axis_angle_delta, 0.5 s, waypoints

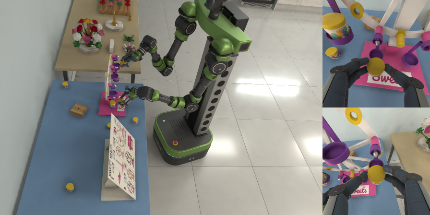R 561 -151 284, 70 -29 -66, -35 -93 4, 32, tips 0 -25 145, 12 24 146, -12 24 146. L 626 21 95, 71 -20 -67, -30 -95 -3, 31, tips 0 24 145, 12 -24 146, -12 -24 146. Base. Camera 1037 1303 1495, -34 -59 -73, -92 38 13

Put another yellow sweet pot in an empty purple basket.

right position: 2.3 -0.9 0.1; rotation: -0.91 0.09 -0.40 0.8; gripper: 1.7; thumb: 0.0 1.1 -0.3; index: 0.0 -0.8 -0.2; middle: 0.0 -0.8 -0.2
left position: 0.0 0.0 0.0; gripper: 1.6; thumb: 0.0 -1.1 -0.3; index: 0.0 0.9 -0.3; middle: 0.0 1.0 -0.3
